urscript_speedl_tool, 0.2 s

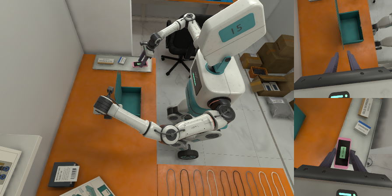R -2 978 973, -40 91 -6, -16 0 99, 59. L -145 815 413, 0 94 33, 100 0 0, 36. Base. Camera 1793, 5 84 54, 100 -5 0

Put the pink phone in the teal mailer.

speedl(in_tool([0.071, -0.176, -0.022, 0.33, 0.01, -0.65]), a=5) # right
rq_move(146) # right
speedl(in_tool([0.000, 0.000, 0.000, 0.00, 0.00, 0.00]), a=5) # left
rq_move(183) # left
set_base([0.000, 0.000, 0.00])
